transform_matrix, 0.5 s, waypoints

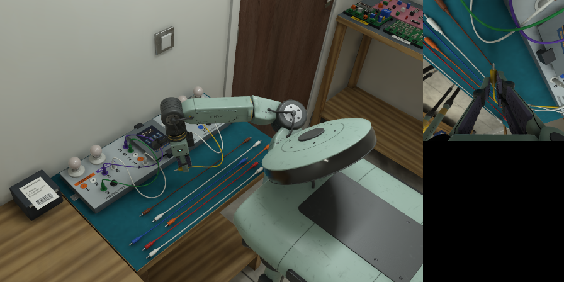R 603 -36 957, -10 -13 -99, 80 -60 0, 12. Base. Camera -166 676 2112, 48 -52 -70, -70 -71 5
matrix: 0.588 0.803 -0.099 0.603 0.792 -0.597 -0.132 -0.036 -0.165 0.000 -0.986 0.957; gripper: 0.012
base: 0.000 0.000 0.000

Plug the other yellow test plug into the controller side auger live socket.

matrix: 0.887 0.395 -0.241 0.624 0.380 -0.919 -0.107 -0.056 -0.264 0.003 -0.965 0.963; gripper: 0.010
